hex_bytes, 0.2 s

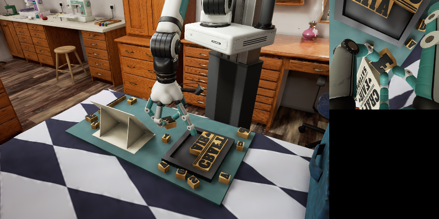R -5 425 628, 0 100 0, -89 0 -46, 35, tips 0 -27 133, 105 -34 136, 14 21 133, -15 21 132, -101 -33 139. Base. Camera 567, -2 52 86, 100 4 0

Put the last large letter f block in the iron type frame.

8587CD72C7F98063BCDE0800800800800800800800800800800800800800800800800800800
